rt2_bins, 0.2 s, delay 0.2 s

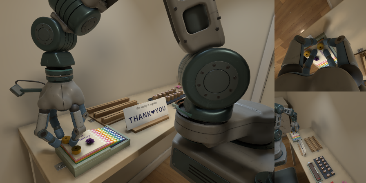R 356 382 860, 0 0 -100, 32 -95 0, 36, tips 0 -27 157, 27 0 157, 0 28 157, -27 0 157. Base. Camera -45 471 1106, 74 -61 -29, -63 -77 4

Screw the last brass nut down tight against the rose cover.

0 128 128 128 128 128 128 217 128 130 128 126 128 128 128 126 128 130 128 128 128 128 128
